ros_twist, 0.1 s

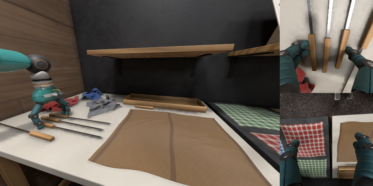R 354 -301 204, 0 0 -100, 1 100 0, 126, tips 0 -75 146, 12 74 147, -12 74 147. L 472 483 16, 1 1 -100, -100 1 -1, 85, tips 0 53 145, 12 -48 146, -12 -50 147. Base. Head 13 17. Camera 199 21 248, 93 22 -29, 23 -97 0

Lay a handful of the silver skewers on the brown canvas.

right_twist: {linear: {x: 0.000, y: 0.000, z: 0.000}, angular: {x: 0.00, y: 0.00, z: 0.00}}
right_gripper: {position: 0.126}
right_thumb: {thumb_x: 0.000, thumb_y: 0.000, thumb_z: 0.000}
right_index: {index_x: 0.000, index_y: 0.000, index_z: 0.000}
right_middle: {middle_x: 0.000, middle_y: 0.000, middle_z: 0.000}
left_twist: {linear: {x: 0.000, y: 0.000, z: 0.000}, angular: {x: 0.00, y: 0.00, z: 0.00}}
left_gripper: {position: 0.077}
left_thumb: {thumb_x: 0.000, thumb_y: -0.015, thumb_z: 0.000}
left_index: {index_x: 0.000, index_y: 0.020, index_z: 0.000}
left_middle: {middle_x: 0.000, middle_y: 0.009, middle_z: 0.000}
cmd_vel: {linear: {x: 0.000, y: 0.000}, angular: {z: 0.00}}
head: {pan: 0.00, tilt: 0.00}
